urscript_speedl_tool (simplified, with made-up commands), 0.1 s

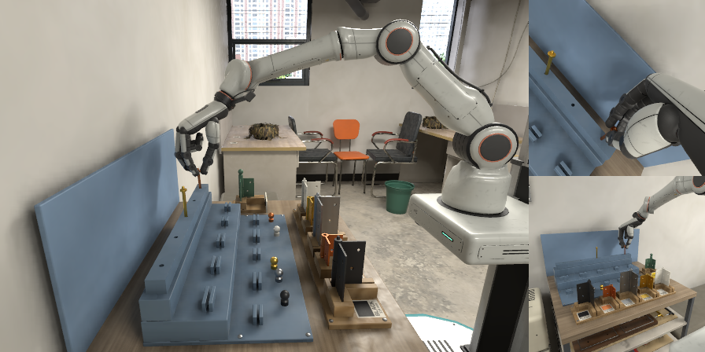R -184 234 858, -2 100 -4, -93 -3 -37, 3, tips 22 56 176, 34 80 178, 8 79 178, -14 57 90, -30 56 81. Base. Camera 359, 0 29 96, 100 0 0

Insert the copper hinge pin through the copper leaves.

speedl(in_tool([0.000, 0.001, -0.024, 0.00, 0.00, 0.00]), a=5)
rq_move(255)
set_thumb([0.000, 0.000, 0.000])
set_index([0.000, 0.000, 0.000])
set_middle([0.000, 0.000, 0.000])
set_ring([0.000, -0.001, -0.011])
set_little([0.000, 0.000, 0.000])
set_base([0.000, 0.000, 0.00])
